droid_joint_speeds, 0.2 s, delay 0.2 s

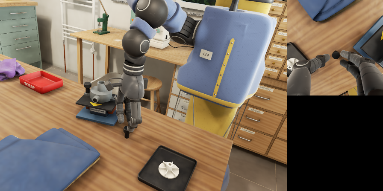R joints 128 20 -127 101 -61 30 -70, 776 -78 868, 0 0 -100, -55 -84 0, 30, tips 0 -27 177, 15 25 178, -15 26 178. Torso joints 459. Camera 1272 257 1285, -77 -45 -46, -55 83 11

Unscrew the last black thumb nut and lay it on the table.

[0.19, 0.03, 0.12, -0.15, -0.33, 0.26, 0.45, 0.80, 0.000, 0.000, 0.000, 0.000, 0.000, 0.000, 0.000, 0.000, 0.000, -0.001]
